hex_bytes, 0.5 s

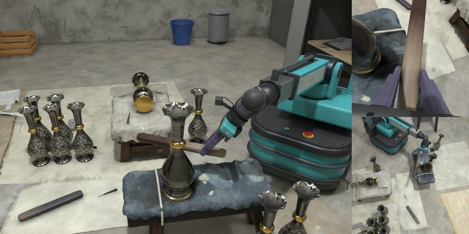R 103 643 922, -53 82 19, 34 1 94, 37. Camera 1023, 0 48 87, 100 0 0

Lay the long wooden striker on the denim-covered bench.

30F7CE6989357EF5D7C7A
